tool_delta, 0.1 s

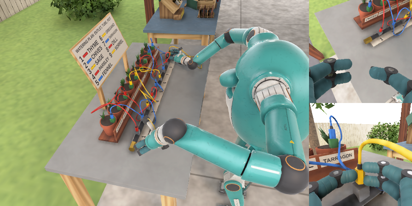R 33 862 1572, -63 -1 77, 77 0 63, 7, tips 0 -13 129, 12 11 132, -12 11 131. L -85 680 580, -43 76 49, 76 0 65, 26, tips 0 22 130, 12 -21 131, -12 -21 131. Base. Camera 933, -5 65 76, 100 8 0

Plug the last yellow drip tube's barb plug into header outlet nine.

R483500499500499500493t500517488i500484489m500484490 L500500501500500500500t500501500i500499500m500500500 B500500500
